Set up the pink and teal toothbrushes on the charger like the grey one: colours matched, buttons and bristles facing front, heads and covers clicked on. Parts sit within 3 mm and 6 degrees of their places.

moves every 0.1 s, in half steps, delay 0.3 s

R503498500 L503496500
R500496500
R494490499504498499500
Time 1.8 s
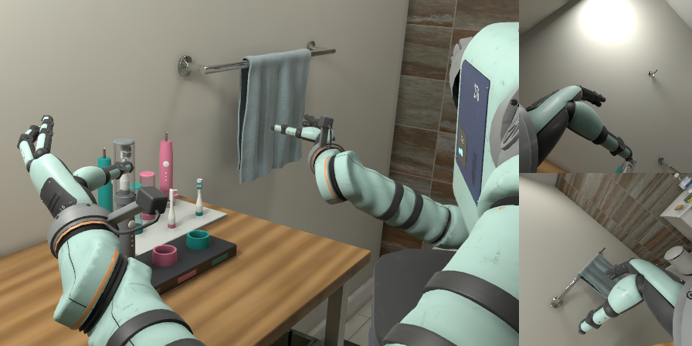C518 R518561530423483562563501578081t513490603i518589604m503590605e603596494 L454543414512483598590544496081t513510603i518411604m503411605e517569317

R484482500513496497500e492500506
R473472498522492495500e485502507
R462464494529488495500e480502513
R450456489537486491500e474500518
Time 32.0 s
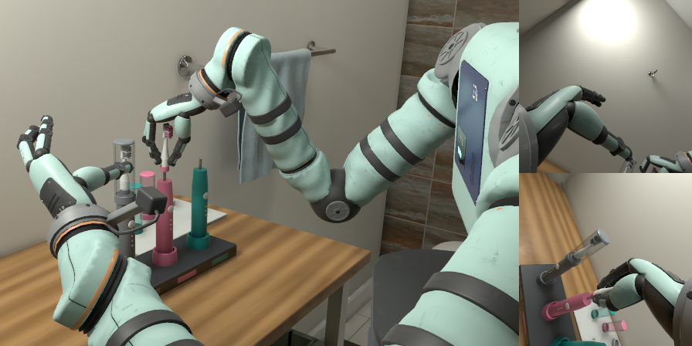C518 R466566483489599513401488506007t513528604i518548605m504547605e536582494 L454544414512483598590543496081t513510603i518411604m503411605e518569317

R501500504490498490500e491492505
R500506503492498493500
R501510502
R504514502499500506500
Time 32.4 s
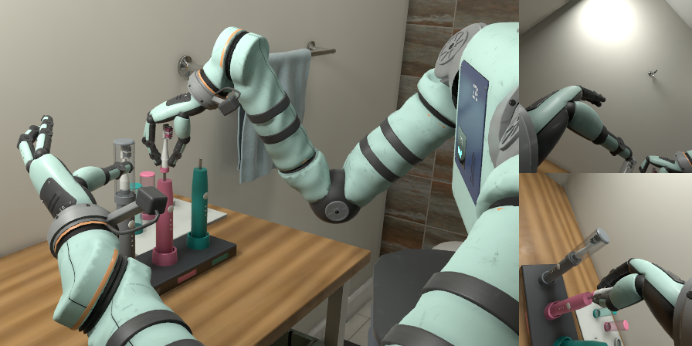C518 R466566483492599510401491506007t513528604i518548605m504547605e536582493 L454544414512483598590544496081t513510603i518411604m503411605e517569317

R504516502500500513500t500508498i500496499
R504514502500500516500
R506514501500498513500
R503518500501498507500
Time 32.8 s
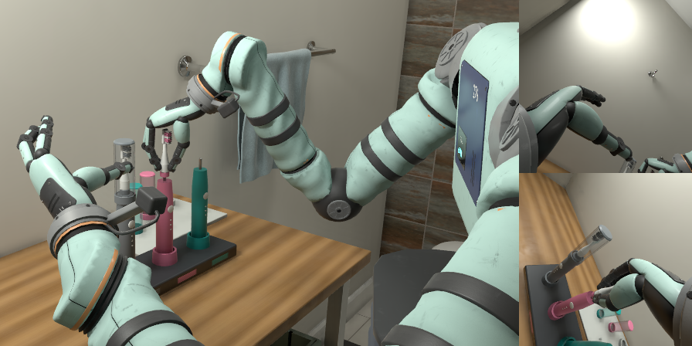C518 R466569483491599508401490506007t513528604i518548605m504547605e537582495 L454544414512483598590544496081t513510603i518411604m503411605e517569317

R501520502500500503500t500505498i500497499m500498499
R500522503t500501500i500499500m500499500
R501520502t500499500i500501500m500500499
R501516502t500498500i500502500m500501500
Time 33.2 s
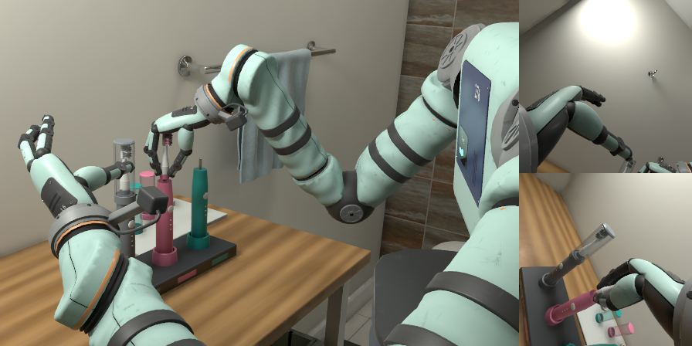C518 R466571483483598508402482505006t513529604i518548605m504548605e543584499 L454543414512483598590544496081t513510603i518411604m503411605e517569317

R500514503t500498500i500502500m500502500
Rt500497500i500503500m500502500
R501512504t500494500i500506500m500507500
Rt500489500i500511500m500512500
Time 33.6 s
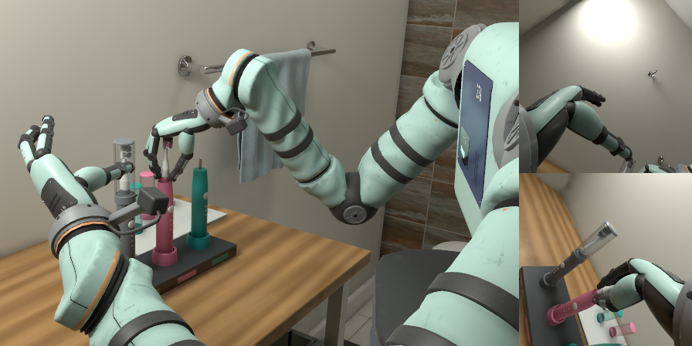C518 R466572483482598508402482505010t513527604i518550605m504550605e544585500 L454543413512483598590544496081t513510603i518411604m503411605e517569317

Ri500511500m500512500
hold
Rm500503500
R501508504
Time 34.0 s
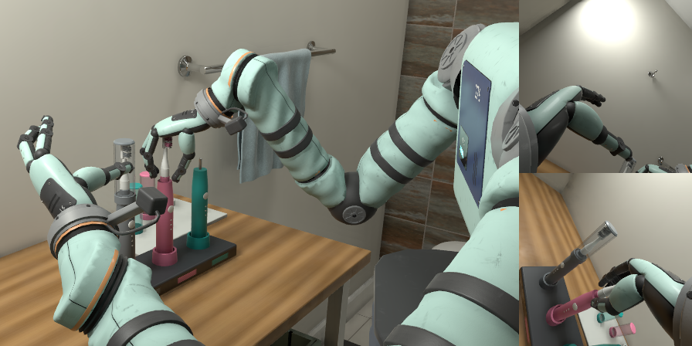C518 R466572483483598508402482505026t513519604i518558605m503559605e544585500 L454544414512483598590544496081t513510603i518411604m503411605e517569317

R501490504
R501466502
R503434500
R504412505
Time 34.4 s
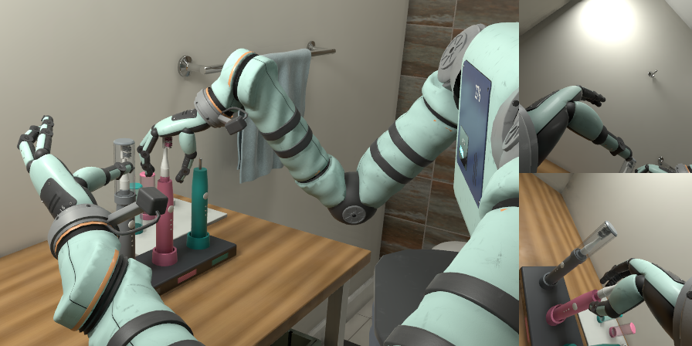C518 R466572483483598508402482505036t513515604i518563605m503564605e544585500 L454544414512483598590544496081t513510603i518411604m503411605e517569317

R506428526502504499500
R509460552503508497500t500501500
R510496577503508497500t500505500i499497500m500499500
R511524591503508497500t500501500i499499500
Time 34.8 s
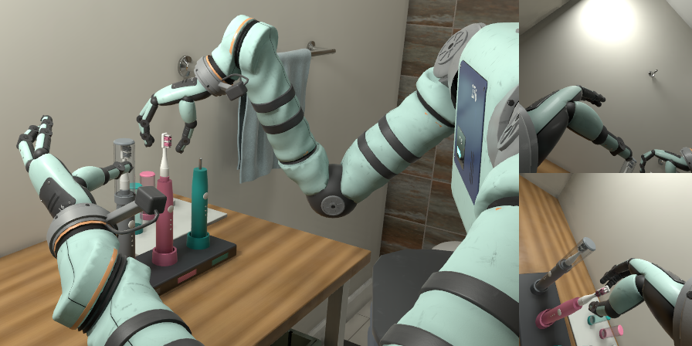C518 R466558484483598508402482505036t513515604i518563605m503564605e535580495 L454544414512483598590543496081t513510603i518411604m503411605e517569317

R513538592503508497500i500499500m500499500
R513544590503506497500m500499500
R513546587503506497500
R514546584504506499500
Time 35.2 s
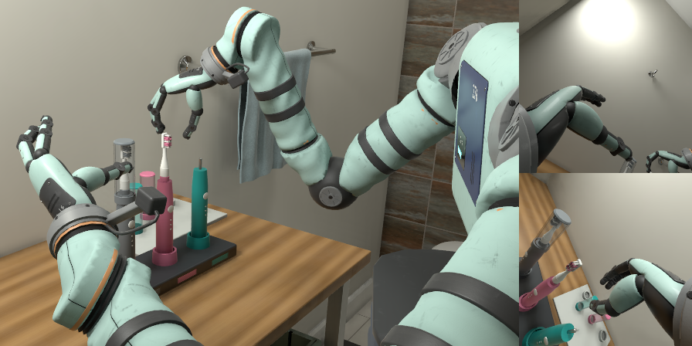C518 R467559501486598511402485511032t513518604i517562605m503563605e536579501 L454544414512483598590543496081t513510603i518411604m503411605e517569317

R514550581504508499500
R514554581503508497500
R515554580503506497500
R516554577502506499500
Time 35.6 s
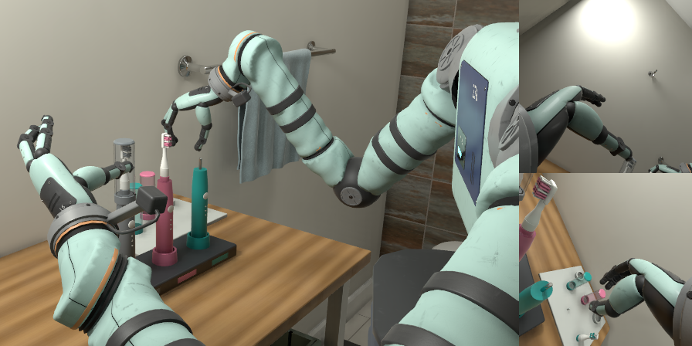C518 R470570520488598513402486515033t513517604i518562605m503562605e548581512 L454544414512483598590544496081t513510603i518411604m503411605e517569317

R514552566503506500500
R510544554503504500500
R507530538502502499500
R507518525502502499500
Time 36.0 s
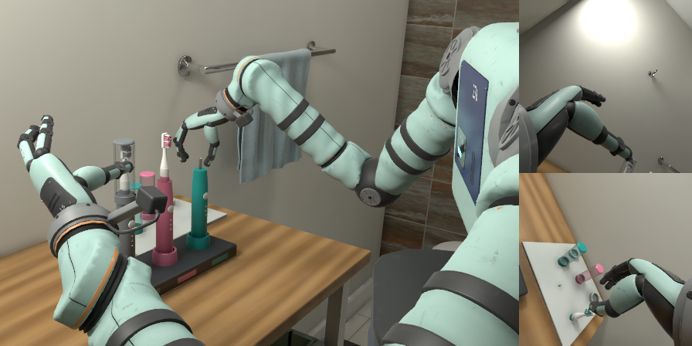C518 R473583538491598515403488520033t513517604i518562605m503562605e558583518 L454544414512483598590544496081t513510603i518411604m503411605e517569317

R504508512
hold
hold
hold
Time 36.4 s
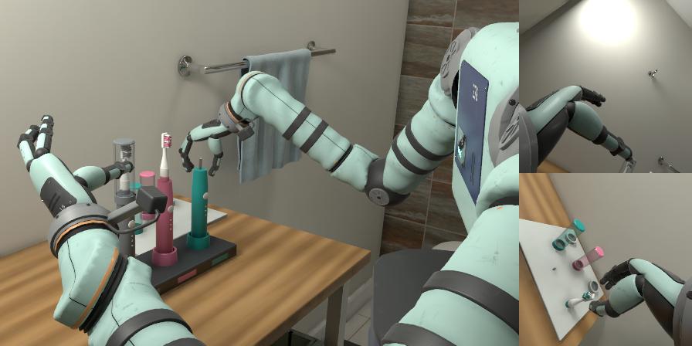C518 R474590546492598517403489521033t513517604i518562605m503562605e563583520 L454544414512483598590543496081t513510603i518411604m503411605e517569317

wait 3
R502496496
hold
R502498499
hold
R503504500
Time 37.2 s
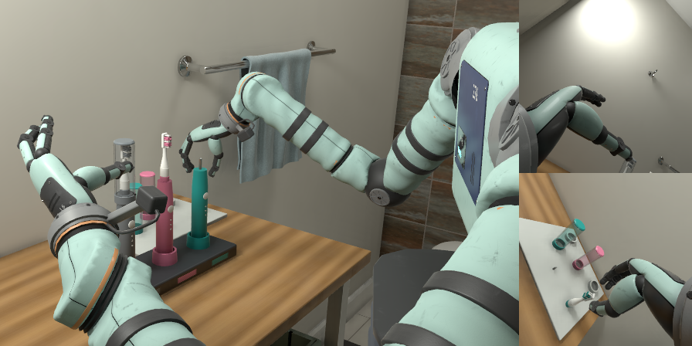C518 R474590545492598517403488521033t513517604i518562605m503562605e563583520 L454544414512483598590544496081t513510603i518411604m503411605e517569317

R501518502
R500530500t500505500i500495500m500495500
R500538500
R502542499i500495500m500495500
R503544500t500504500i500497500m500497500
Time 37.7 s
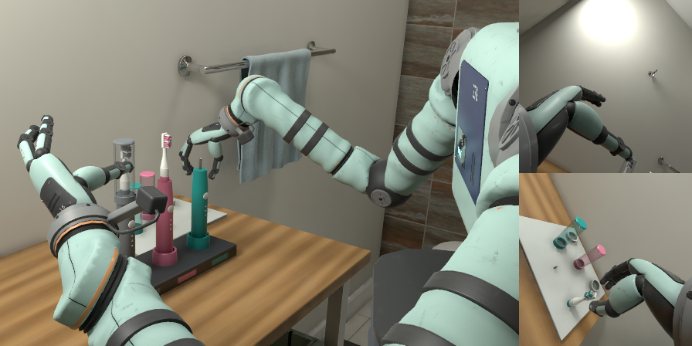C518 R474591546492598517403488521033t513517604i518562605m503562605e564584519 L454544414512483598590543496081t513510603i518411604m503411605e517569317

R503540500i500497500m500499500
R502536499t500501500i500499500m500499500
R502528499t500504500i500494500m500495500
R502518499
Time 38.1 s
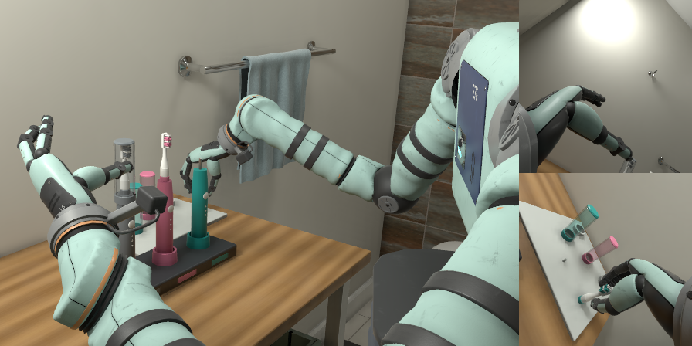C518 R474602546492598517403488521022t513522604i518556605m504556605e567586517 L454544414512483598590543496081t513510603i518411604m503411605e517569317

R502508499t500504500i500494500m500495500
Rt500504500i500494500m500495500
Rt500504500i500494500m500495500
Rt500499500i500497500m500495500
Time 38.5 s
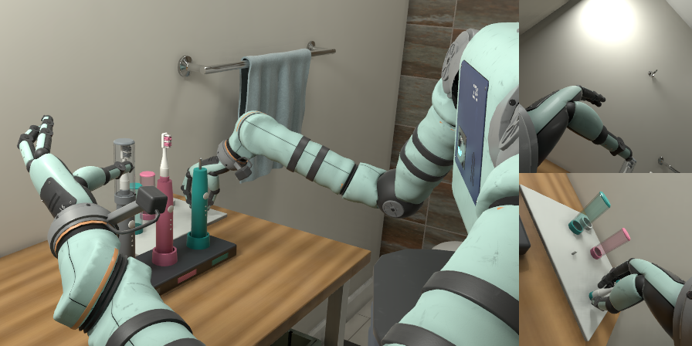C518 R474609546492598517403488521014t513525604i518551606m504553605e568587516 L454544414512483598590543496081t513510603i518411604m503411605e517569317

R503498500t500502499i499496498m500499499
Rt500507498i499494498m500499499
R503494500t500509498
R502486499m500499499
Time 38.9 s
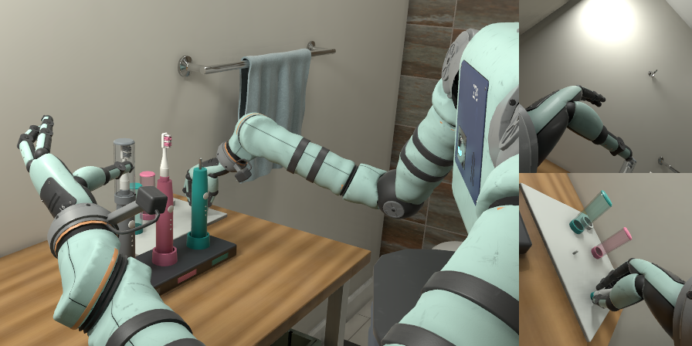C518 R474609546492598517403488521008t513527605i518547606m503548606e568587516 L454544414512483598590543496081t513510603i518411604m503411605e517569317

R502476499t500506498i500496498
R503468500m500498499
R503472500
R502486499
